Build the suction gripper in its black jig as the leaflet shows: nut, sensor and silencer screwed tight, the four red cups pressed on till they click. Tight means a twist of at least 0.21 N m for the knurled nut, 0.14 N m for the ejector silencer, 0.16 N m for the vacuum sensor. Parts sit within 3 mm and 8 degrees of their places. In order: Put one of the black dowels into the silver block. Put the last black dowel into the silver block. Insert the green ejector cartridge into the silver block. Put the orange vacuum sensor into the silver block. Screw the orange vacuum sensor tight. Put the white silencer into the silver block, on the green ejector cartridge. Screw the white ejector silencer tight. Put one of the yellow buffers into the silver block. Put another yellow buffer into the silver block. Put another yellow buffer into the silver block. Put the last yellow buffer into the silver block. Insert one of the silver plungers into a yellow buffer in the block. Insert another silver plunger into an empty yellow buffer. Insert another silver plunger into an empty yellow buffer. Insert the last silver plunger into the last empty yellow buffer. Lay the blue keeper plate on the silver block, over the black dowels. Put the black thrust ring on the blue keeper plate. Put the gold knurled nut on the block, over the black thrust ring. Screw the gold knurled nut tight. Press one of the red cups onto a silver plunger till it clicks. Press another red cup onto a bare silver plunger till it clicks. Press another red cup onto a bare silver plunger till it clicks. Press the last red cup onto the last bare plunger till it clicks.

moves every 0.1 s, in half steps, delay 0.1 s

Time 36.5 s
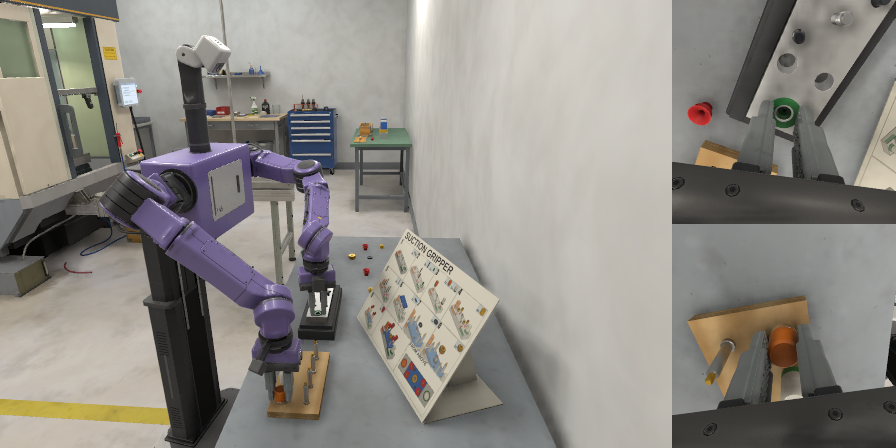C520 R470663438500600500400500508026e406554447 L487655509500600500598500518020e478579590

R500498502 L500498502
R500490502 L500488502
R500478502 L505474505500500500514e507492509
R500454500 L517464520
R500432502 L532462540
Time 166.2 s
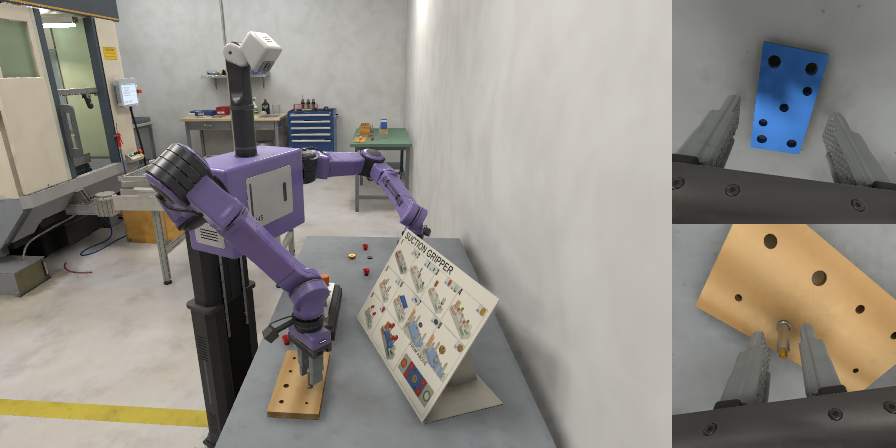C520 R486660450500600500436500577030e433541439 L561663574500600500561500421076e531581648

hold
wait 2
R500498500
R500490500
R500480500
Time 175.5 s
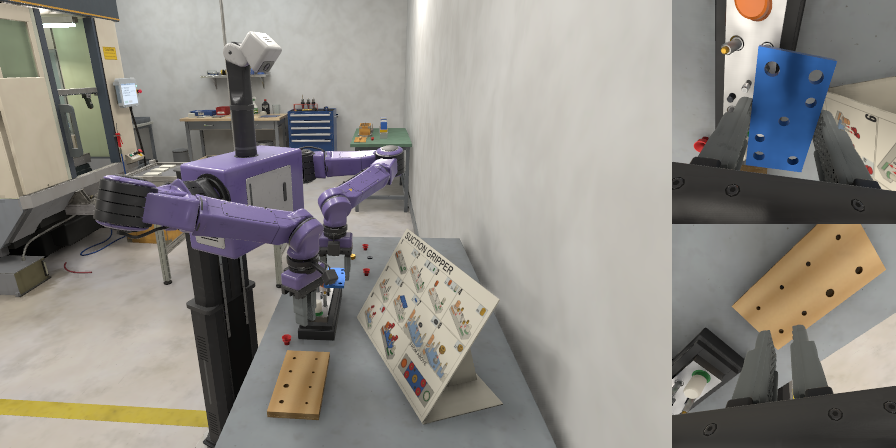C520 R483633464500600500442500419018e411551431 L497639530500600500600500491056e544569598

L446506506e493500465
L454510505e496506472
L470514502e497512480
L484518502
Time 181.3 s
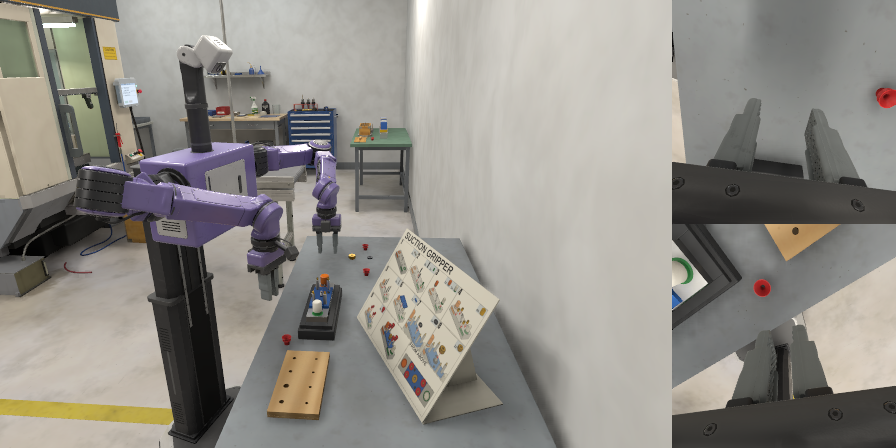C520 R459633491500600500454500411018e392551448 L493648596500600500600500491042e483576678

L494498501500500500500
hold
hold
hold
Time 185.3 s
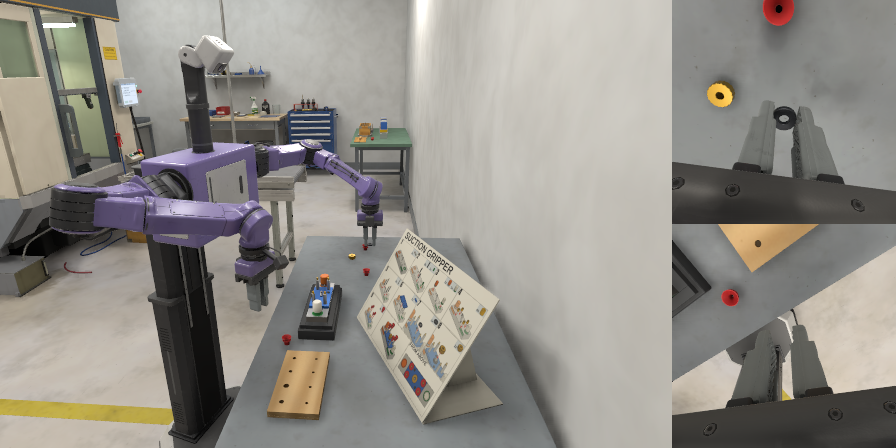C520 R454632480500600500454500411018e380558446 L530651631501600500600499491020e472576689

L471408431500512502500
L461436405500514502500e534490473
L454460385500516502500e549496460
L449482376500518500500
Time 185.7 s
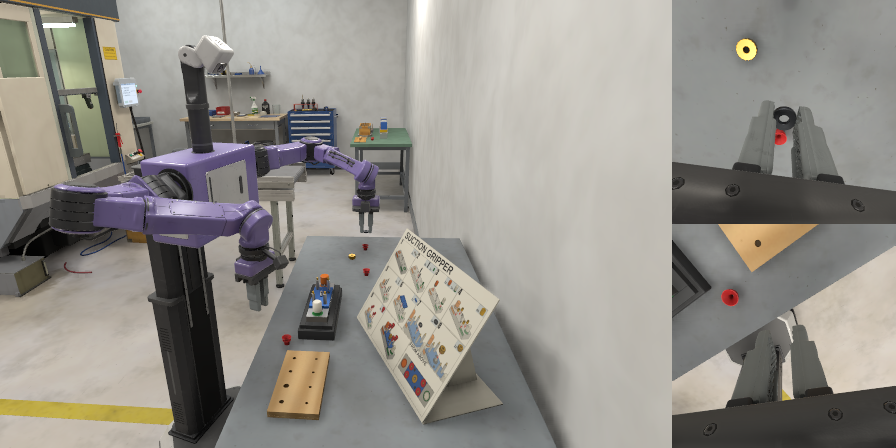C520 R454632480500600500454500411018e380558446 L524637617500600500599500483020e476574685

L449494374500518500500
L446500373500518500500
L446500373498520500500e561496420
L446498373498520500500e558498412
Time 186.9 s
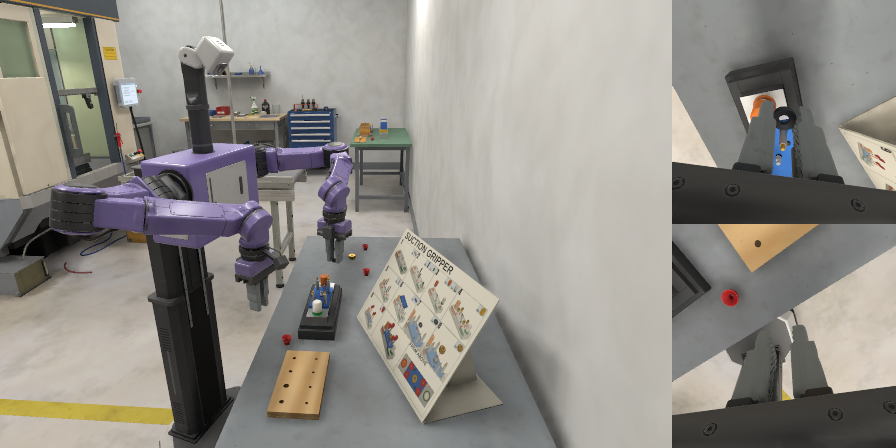C520 R454632480500600500454500411018e380558446 L496637549499600501587501450020e500572632

L455522387498516498500e491518388
L464534410498514498500e488526409
L474546435498510498500e486532435
Re498504498 L487544466e491530465
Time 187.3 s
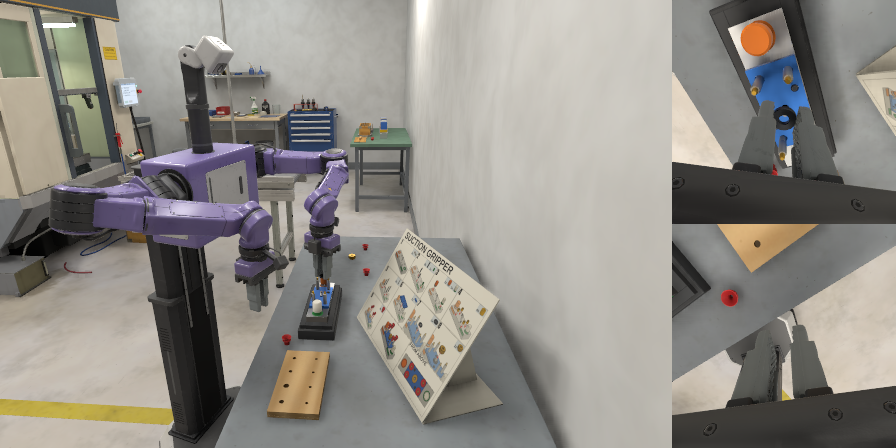C520 R454633480500600500454500411018e380558446 L489642532500600501582500442020e498576615

L496534484
L502524500
L502508502
hold
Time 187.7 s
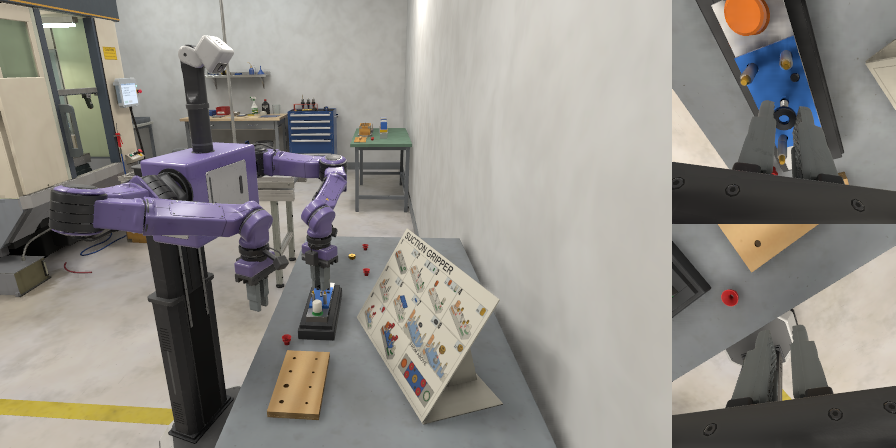C520 R454633480500600500454500411018e380558445 L488647530500600500581500442020e498578613

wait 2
L500506502
L500512502
L500516502
L500516500
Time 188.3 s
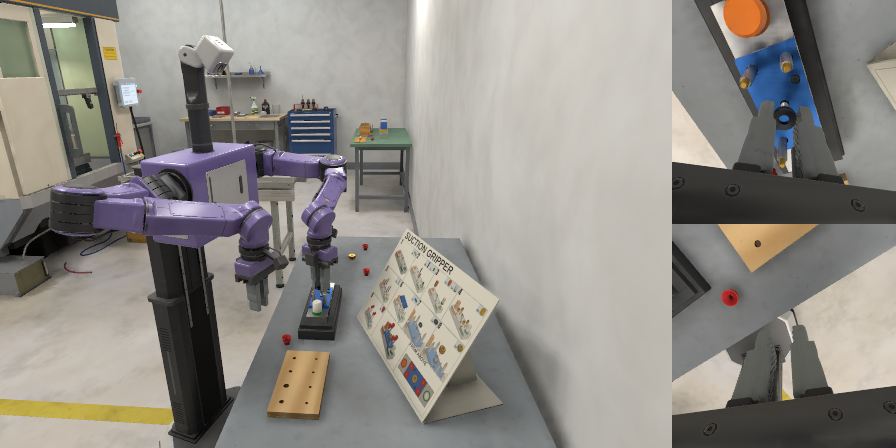C520 R454632480500600500454500411018e380558445 L488648530500600500581500442020e498579613

L500516500
L500516500
hold
hold
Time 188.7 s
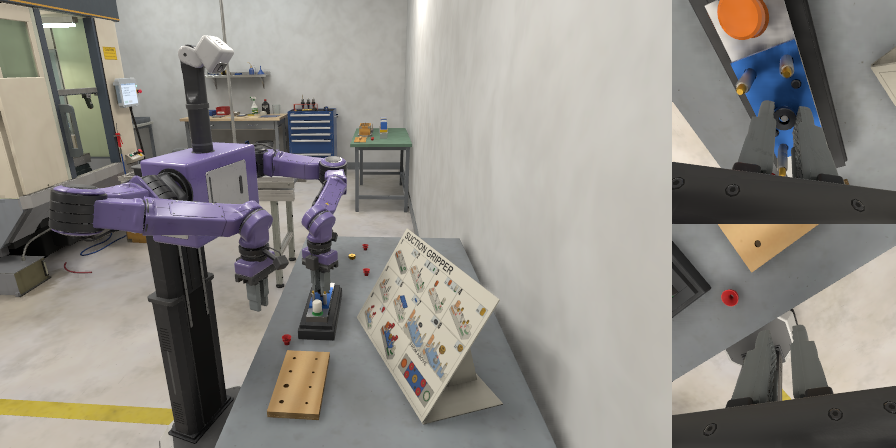C520 R454632480500600500454500411018e380558445 L488651530500600500581500442020e497580612

hold
L500506502
L500512502500500500510
L500514502
hold
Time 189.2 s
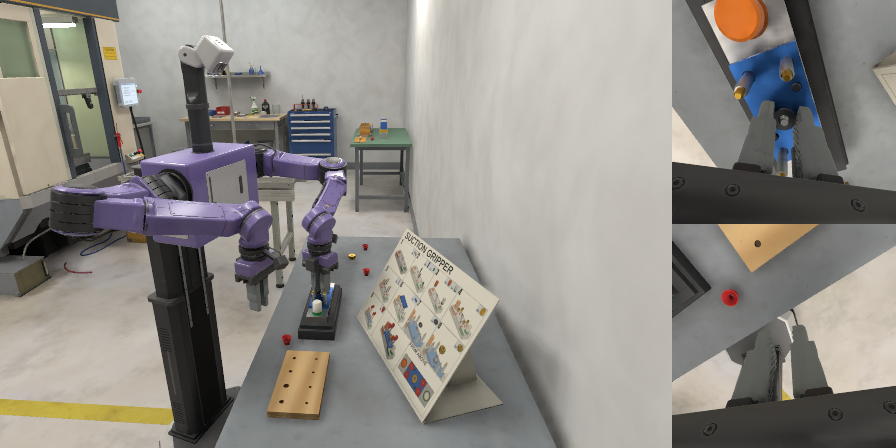C520 R454632480500600500454500411018e380558445 L488652531500600500581500442030e497581612

L500502500
L500496500
L500478500e500498502
L500456502500500500518
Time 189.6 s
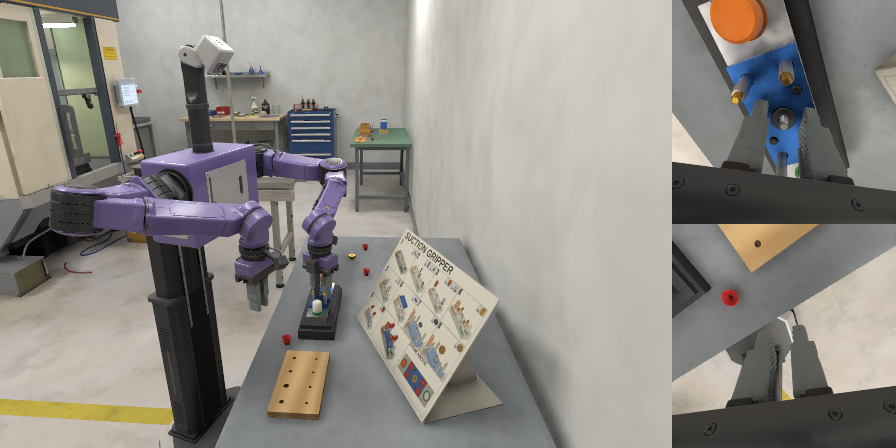C520 R454632480500600500454500411018e380558445 L488653531500600500581500442030e497581612

L504428516500498500500
L509416535500494500500
L516430568500490500500e517458570
L523458600500486500500e513474599
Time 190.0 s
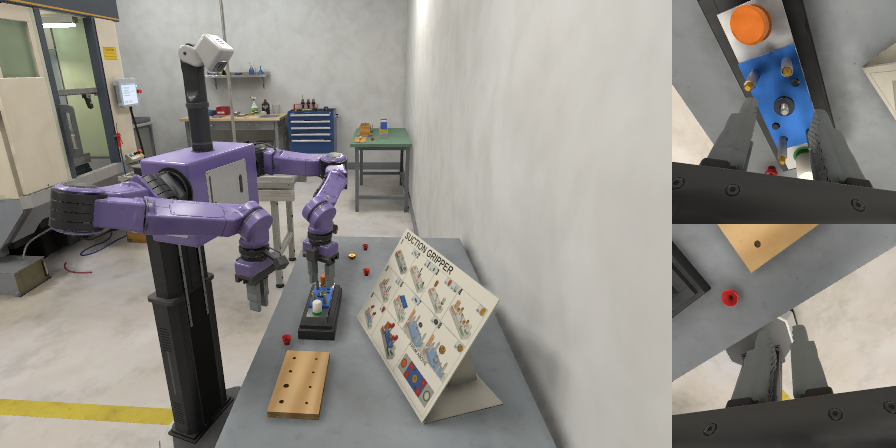C520 R454633480500600500454500411018e380558445 L489641534500600500582499443048e499573619

L528484621500482502500e508490618
L531494629502482502500e499490626
L532500631502480502500e489494627
L531500629502480500500e479498627
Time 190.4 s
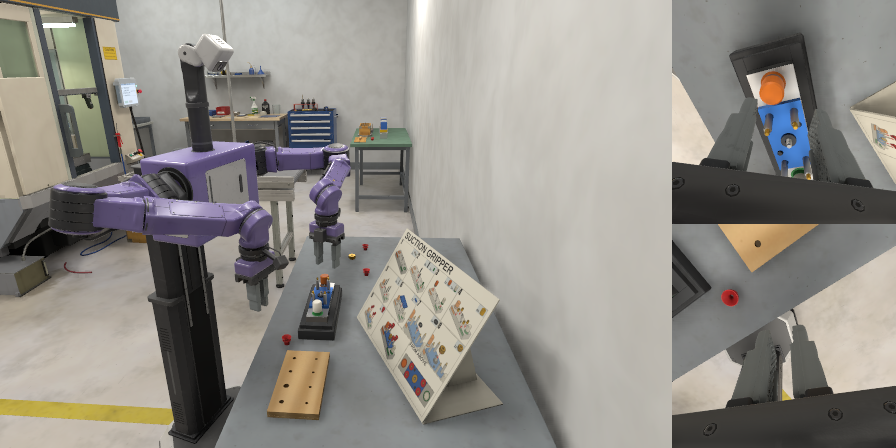C520 R454633480500600500454500411018e380559445 L494637554500600499588500452048e500572641

L531500627502480500500e469496628
L530500629502482500500e459502619
L530502629502482502500
L530502629502482502500
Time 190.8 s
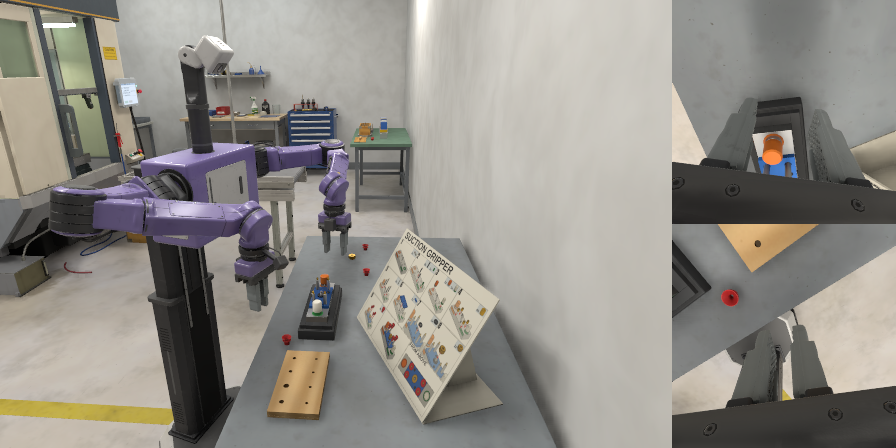C520 R454632480500600500454500411018e380558445 L500637577501600499593499463048e493572663

L531502629502480502500
L531500629502480500500
L530500629502480500500
L530502629502482500500
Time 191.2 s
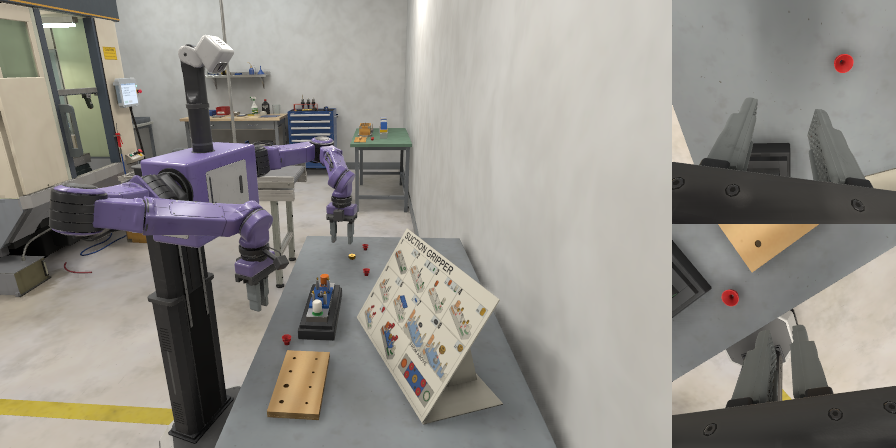C520 R454633480500600500454500411018e380558445 L505637599500600499597500474048e480572681

L530506629502482502500
L529516627502482502500
L527538613500482500500
L522566596500486500500
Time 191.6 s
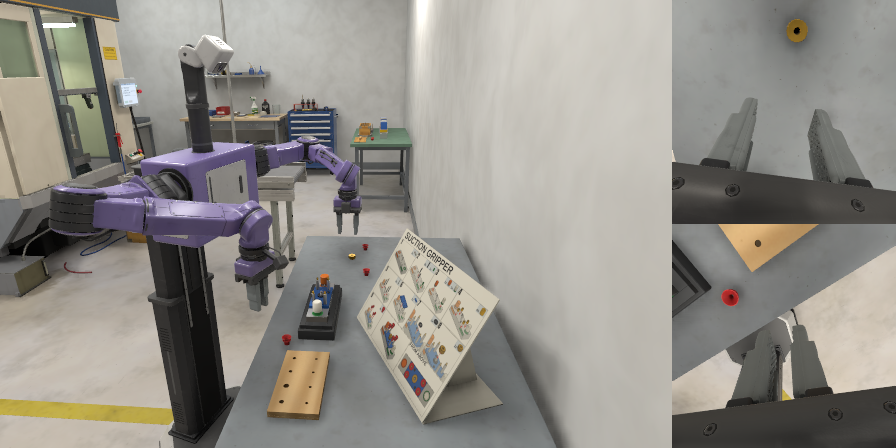C520 R454632480500600500454500411018e380558445 L511638621500600500599500485048e465574693

L515592562
L507602533502496500500
L503592510
L500570502
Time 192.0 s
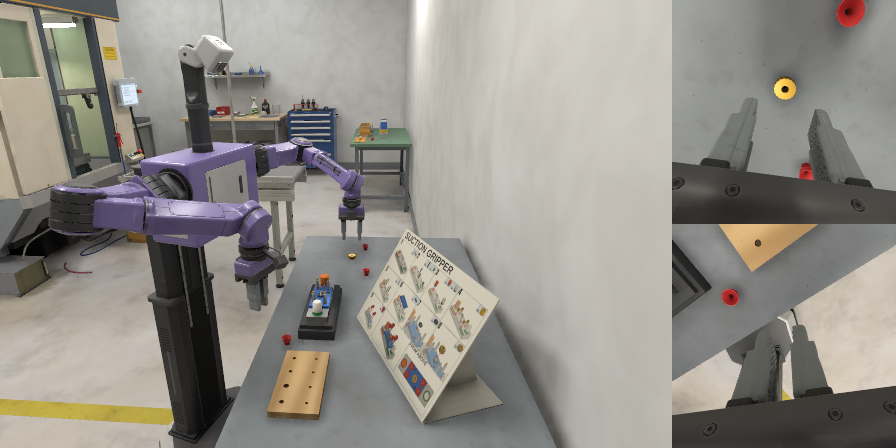C520 R454632480500600500454500411018e380558445 L513654632499600500600501490048e463576694

L500538498
hold
L498502500
L498500500
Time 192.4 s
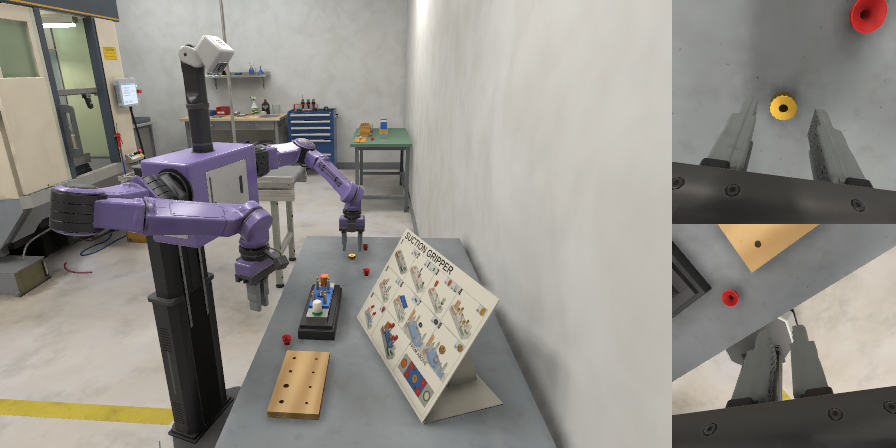C520 R454632480500600500454500411018e380558445 L513661632500600500600500490048e465576694

hold
L500504498
L500516498
L500532498
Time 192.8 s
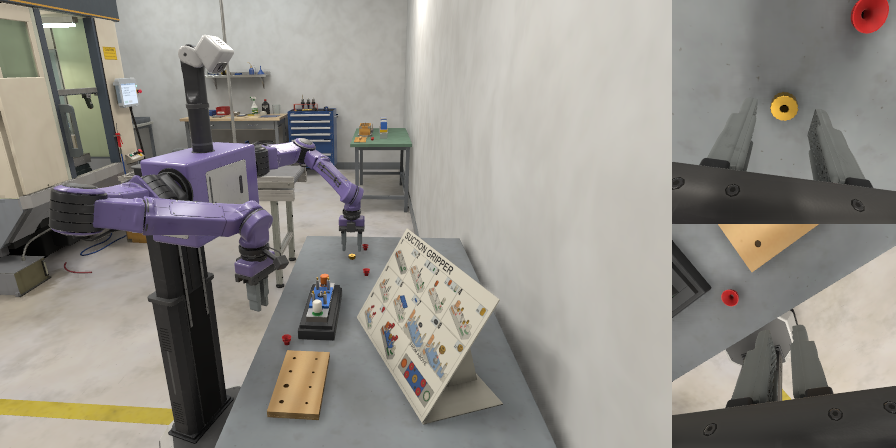C520 R454632480500600500454500411018e380558445 L513662632500600500600500490048e465577693

L500542498
L502540498e513510490
L502526500e507512493
L500512500
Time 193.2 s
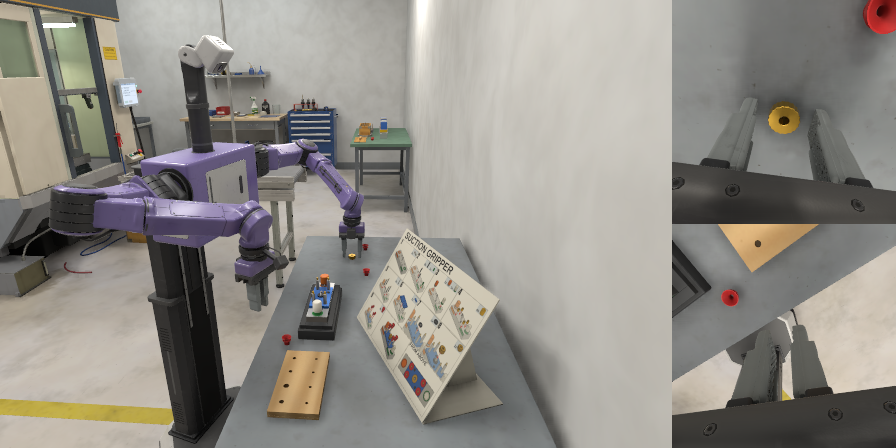C520 R454633480500600500454500411018e380558445 L513669631500600500600500490048e467578692

hold
L500500500500500500467
L500500500
hold
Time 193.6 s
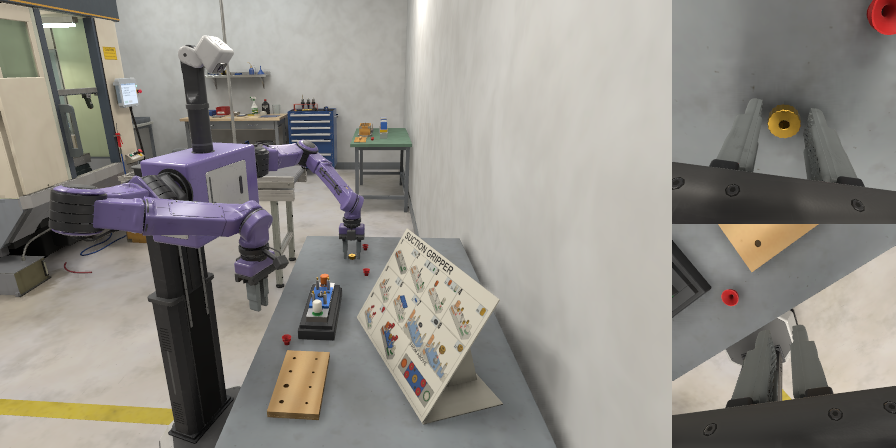C520 R454632480500600500454500411018e380558445 L513669631500600500600500490027e467578692

hold
L500498500
L500488500
L500472500
L500442500
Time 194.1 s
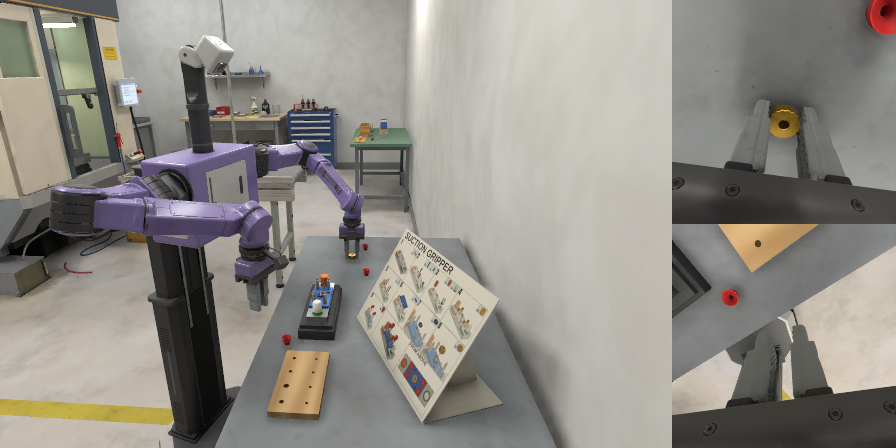C520 R454632480500600500454500411018e380558445 L514667631500600500600500490027e467578692

L498418498
L499394492500498500500
L495386481
L490390459500494500500
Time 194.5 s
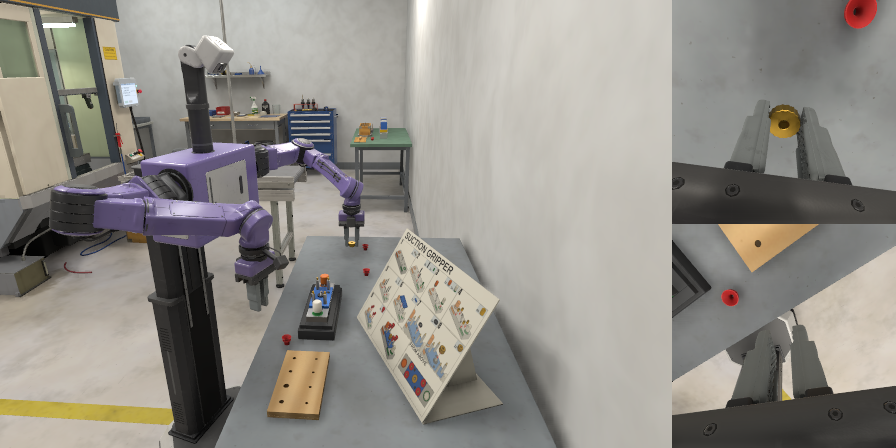C520 R454632480500600500454500411018e380558445 L513651630500600500600500491027e463576695

L485406438500492502500
L480430410500486502500
L475454390500484502500
L471476377500482500500e585490435
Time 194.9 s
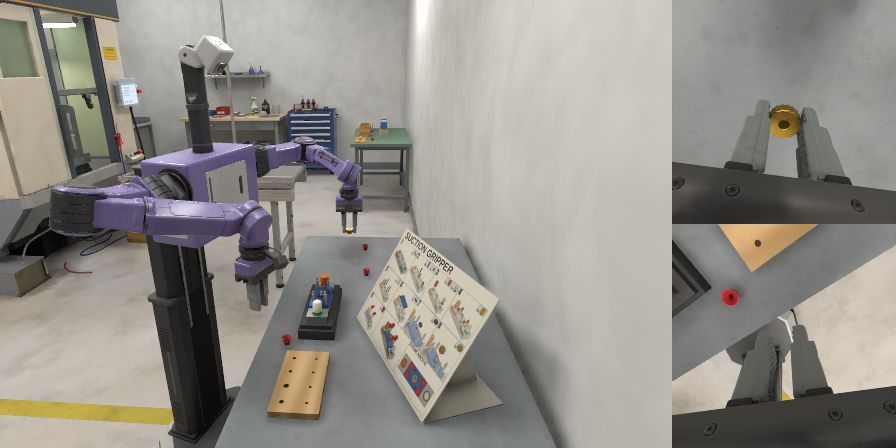C520 R454632480500600500454500411018e380558445 L510637617500600500600500498027e470573690

L469490373500482500500
L467498374500482500500
L467500374498482500500
L469500371498480500500e573488396
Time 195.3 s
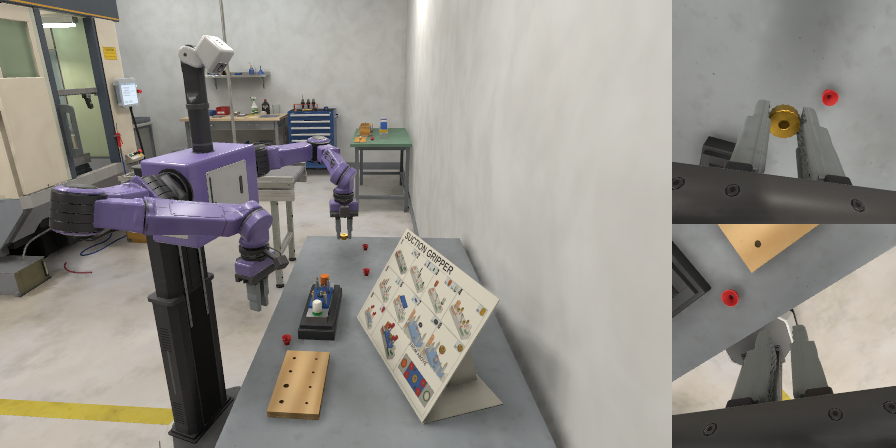C520 R454632480500600500454500411018e380558445 L504636594500600501600500509027e485571675

L469500371498480500500e566488387
L468500369498480500500e557492384
L469500371498482498500e547486380
L469498371498482498500e538492373
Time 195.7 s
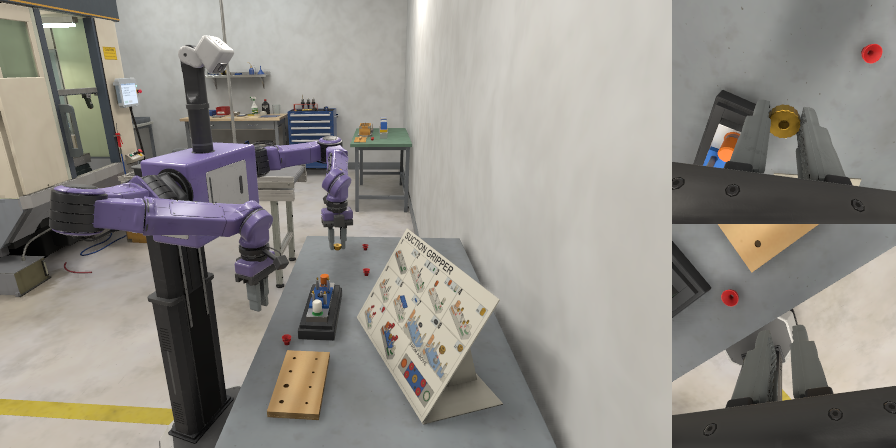C520 R454633480500600500454500411018e380558445 L499636572499600501598500521027e496569654

L469498371498482498500e527492371
L469500371498480500500e517496370
L469504373498480500500e506494376
L472512379498482500500e496500379
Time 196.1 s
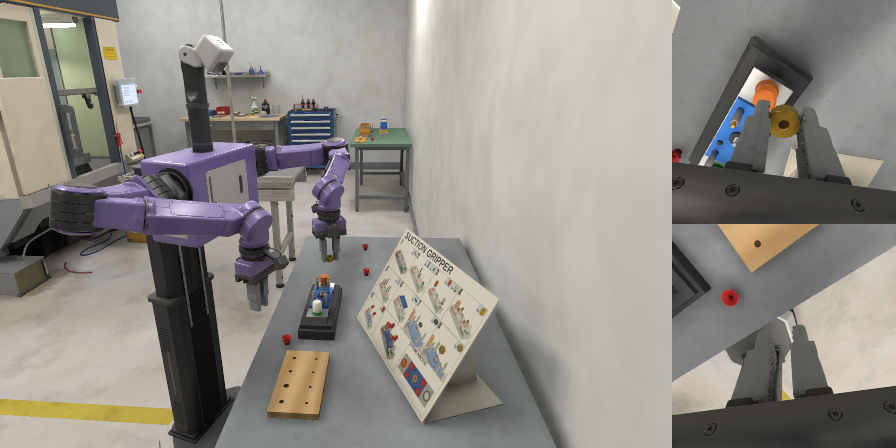C520 R454633480500600500454500411018e380558445 L493636549499600501595500533027e500567631

Re498500500 L473522389498484498500e491510388
L478534410498488498500e489524411
L484542436498490498500
L493544467
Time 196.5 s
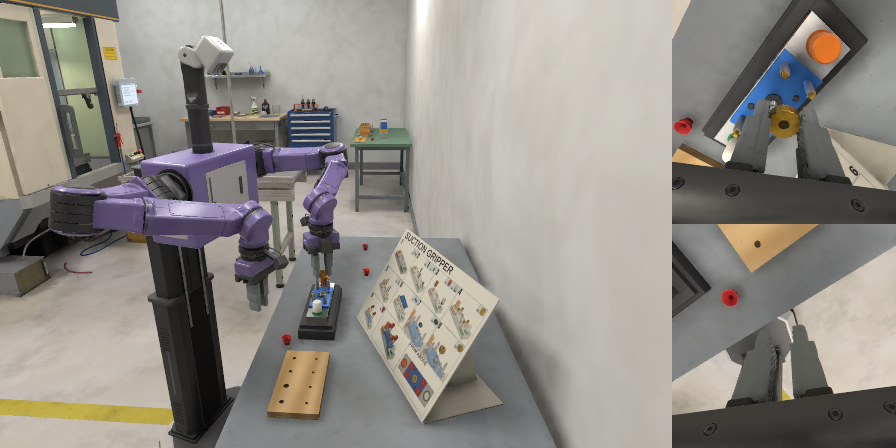C520 R454633480500600500454500411018e380558445 L489641532500600501591500540027e498570614

L500534486
L504520497
hold
L500502502
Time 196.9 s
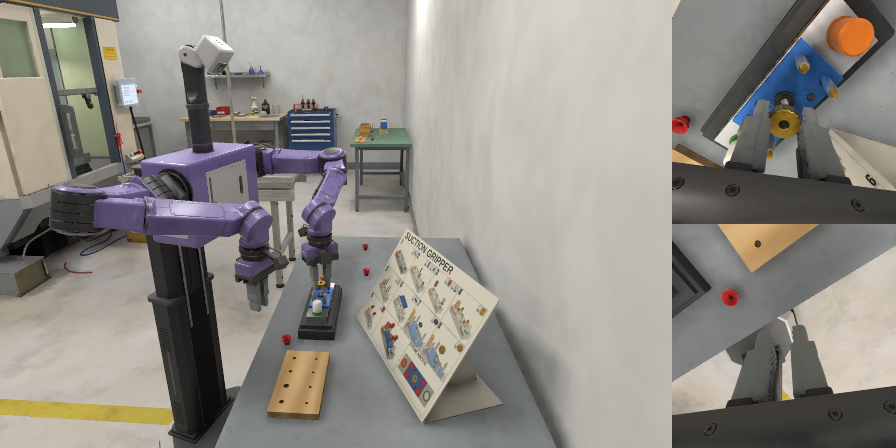C520 R454633480500600500454500411018e380558445 L489646530500600500591500541027e497572611

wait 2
L500506502
L500512502
L500518502
L498518500
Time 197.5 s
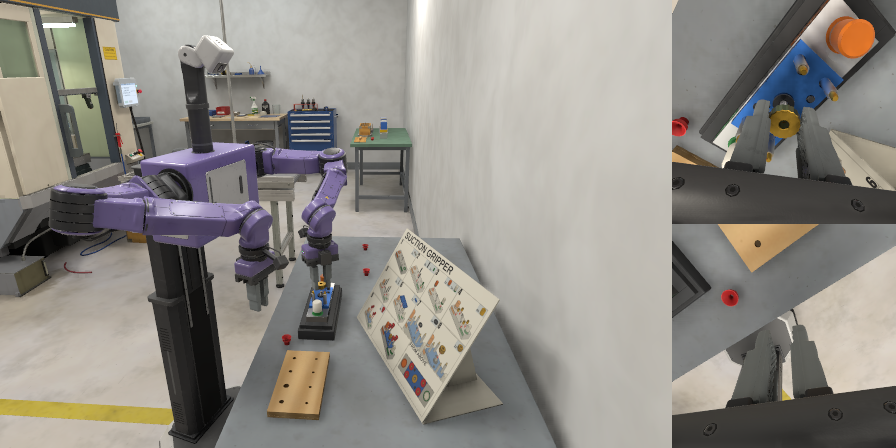C520 R454632480500600500454500411018e380558445 L489647531500600500591500541027e497573612

L498516500
L500514500
hold
L500504500
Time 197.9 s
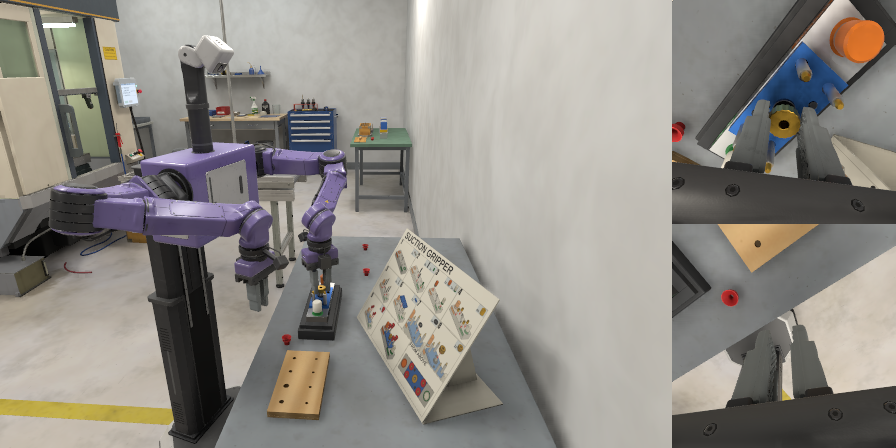C520 R454632480500600500454500411018e380558445 L488650531500600500591500541027e497574611

L500502500
hold
hold
L500502500500542500500e501518506
L500502500500586500500
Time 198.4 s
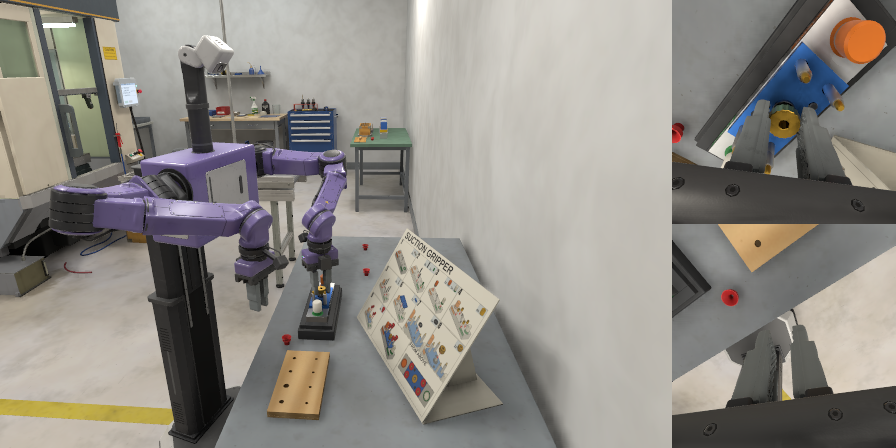C520 R454633480500600500454500411018e380558445 L488650531500600500593500537027e497575611

L500502500500620500500e501534508
Re500498500 L500502500498626500500
L500502500498628502500e499536506
L500502500500628500500e497536507
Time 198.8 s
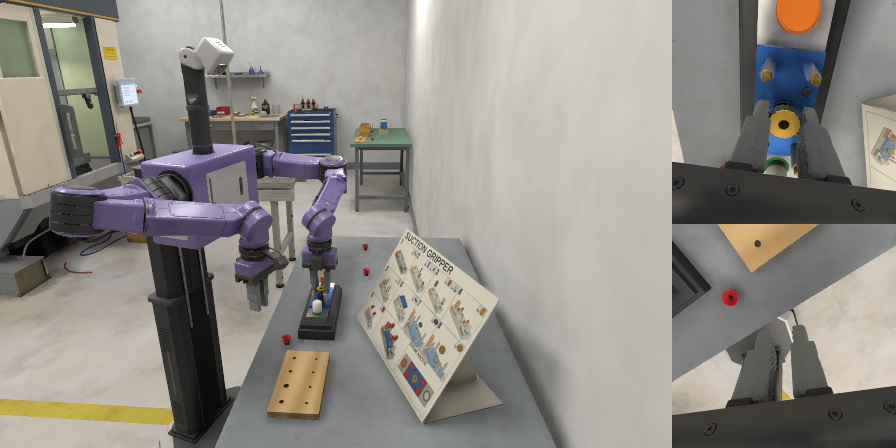C520 R454632480500600500454500411018e380558445 L488650531500600500593500464027e498580613

L500502500500628500500
L500502500500628500500e497532505
L500502500500628502500e497530505
L500502500500628500500e495534505
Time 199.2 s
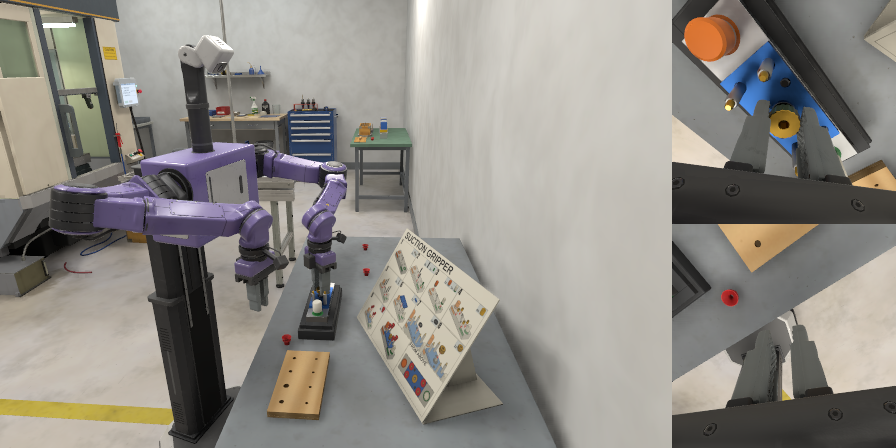C520 R454633480500600500454500411018e380558445 L489650530500600500541500409027e497586613

L500502500500628500500
L500502500500628500500e494528503
L500502500500626502500e494528503
L500502500500626502500e492534503
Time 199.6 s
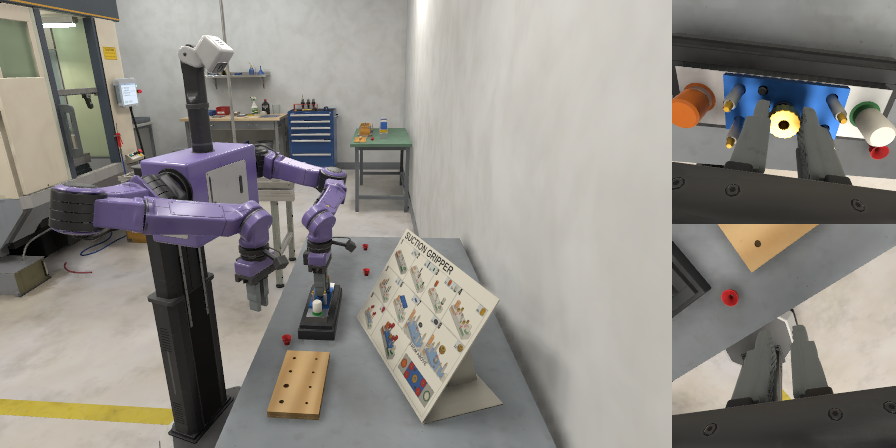C520 R454633480500600500454500411018e380558445 L489650530500600500465500406027e496591614

L500502500500626502500
L500502500498628500500e492528503
L500502500498628500500e492526503
L500500500498628500500e490530501
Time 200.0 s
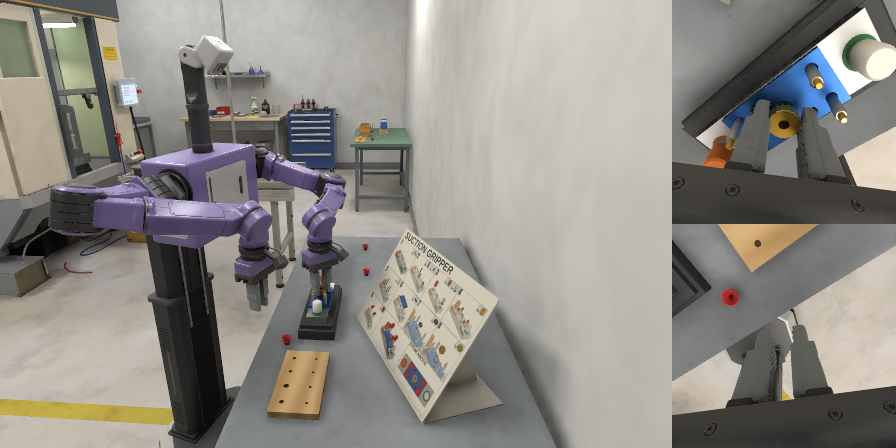C520 R454632480500600500454500411018e380558445 L489650530500600500409500458027e495595614

L500500500500626502500
L500500500500620502500e490526501
L500500500500584502500
hold
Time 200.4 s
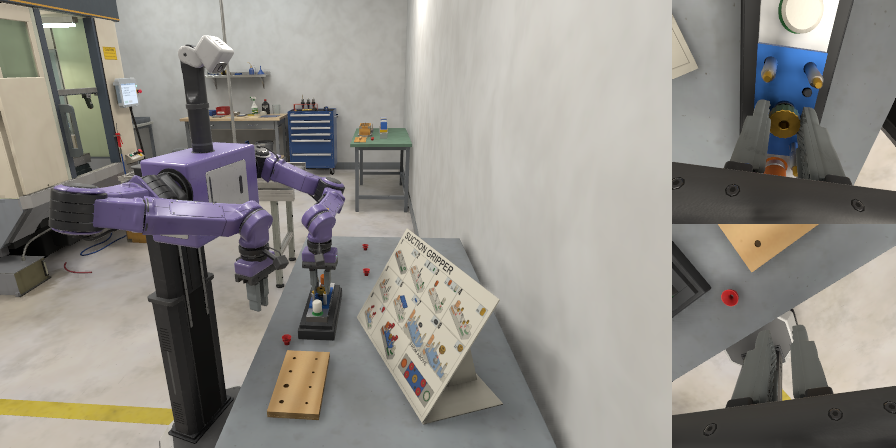C520 R454633480500600500454500411018e380558445 L488650530500600500404500528027e493600614

hold
hold
hold
L500500500500500500510
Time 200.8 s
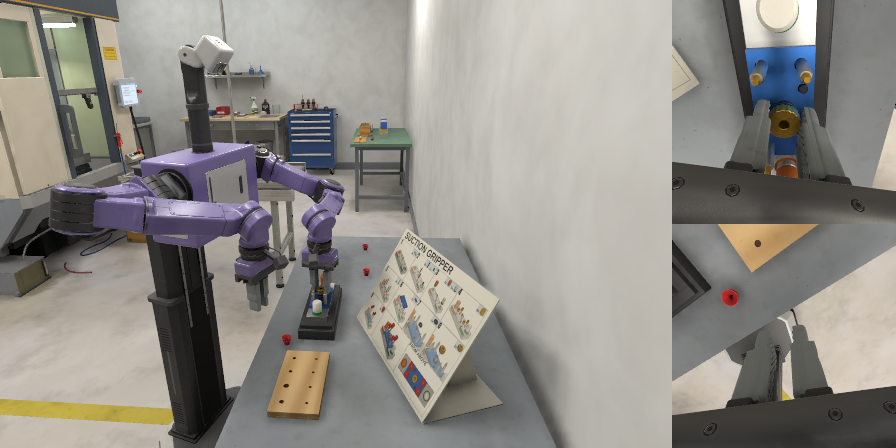C520 R454632480500600500454500411018e380558445 L488650530500600500405500532027e493600614

L500500500500500500507
hold
hold
L500500502500476502500
